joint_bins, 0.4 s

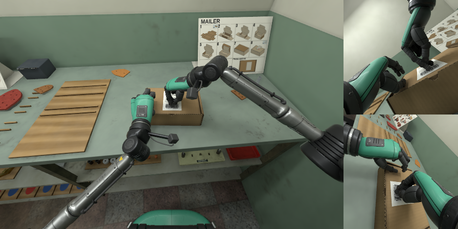R joints 62 34 -55 102 67 -64 -6, 522 -6 86, 6 8 -99, 49 87 10, 0, tips 15 53 119, 24 45 124, 5 40 119, -10 43 56, -22 42 51. L joints 10 25 -39 122 -56 -49 69, 527 80 92, 81 -1 -58, -58 0 -81, 14, tips 16 -36 123, 23 -65 126, 7 -65 125, -10 -40 66, -21 -39 59. Torso joints 227. Base. Head 0 41. Camera 144 0 455, 66 0 -75, 0 -100 0

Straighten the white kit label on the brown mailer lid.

134 129 132 135 131 119 134 0 128 128 128 128 128 128 128 128 128 128 128 128 128 128 128 132 128 130 139 141 121 112 130 128 132 128 128 128 128 128 128 128 128 128 128 128 128 128 128 128 128 128 128 128
